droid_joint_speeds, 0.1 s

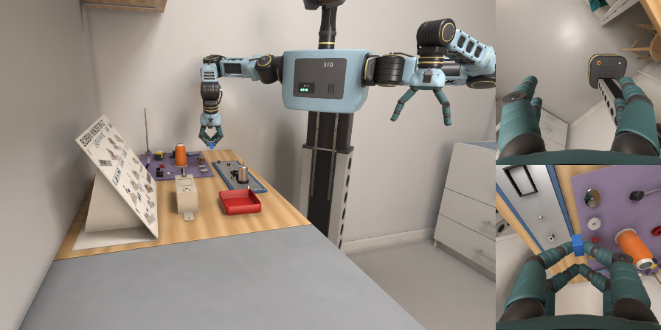R joints 44 95 -62 132 -99 90 -87, 273 -387 128, -23 -17 -96, 58 -81 0, 7, tips 19 -12 130, 19 12 130, -19 6 127, -19 -4 127. L joints 97 103 -75 137 -75 106 -54, 285 360 293, 0 0 -100, 0 -100 0, 112, tips 19 66 131, 19 -66 131, -19 -66 131, -19 66 131. Torso joints 752. Base. Camera 1278 377 406, -83 -48 -29, -51 86 2

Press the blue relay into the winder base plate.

[0.05, -1.07, 0.01, 0.09, -0.22, 0.58, 0.78, 1.00, 0.000, 0.000, 0.000, 0.000, 0.000, 0.000, 0.000, 0.000, 0.000, 0.000, 0.000, 0.000, 0.00, 0.00, 0.00, 0.00, 0.00, 0.00, 0.00, 0.00, 0.000, 0.000, 0.000, 0.000, 0.000, 0.000, 0.000, 0.000, 0.000, 0.000, 0.000, 0.000, 0.000, 0.000, 0.000, 0.00]
